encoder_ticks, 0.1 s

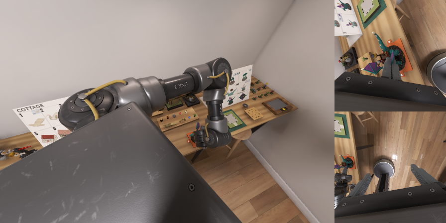R joints 131 33 -122 104 -75 30 156, 513 -279 449, 0 0 -100, 0 -100 0, 110. L joints 87 -2 -138 114 -72 -47 -25, 467 146 116, 55 13 -83, -70 -46 -54, 1. Torso joints 922. Base. Head 50 53. Camera 98 58 760, 39 47 -80, 77 -64 0
3535,2423,664,3232,1197,2395,3820,110,3041,2020,477,3350,1224,1514,1768,1,922,0,0,2048,2622,2647

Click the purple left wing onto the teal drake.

3535,2423,664,3232,1197,2395,3820,110,3037,2020,475,3348,1224,1511,1769,0,922,0,0,2048,2621,2647
